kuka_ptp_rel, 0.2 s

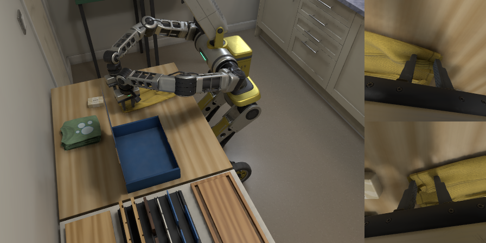R joints 109 6 -114 54 -53 79 122, 548 -16 24, -4 17 -99, -98 -17 1, 36. L joints 113 21 -116 74 -59 71 145, 533 82 24, 4 -17 -98, 98 17 1, 35. Torso joints 232. Base. Camera 613 1231 1052, -21 -67 -71, -95 32 -2

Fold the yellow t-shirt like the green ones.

R: PTP_REL {A1 -0.47, A2 0.02, A3 -0.16, A4 0.18, A5 -0.24, A6 -0.54, A7 0.03}
L: PTP_REL {A1 -0.51, A2 -0.11, A3 -0.17, A4 0.04, A5 -0.29, A6 -0.55, A7 0.08}
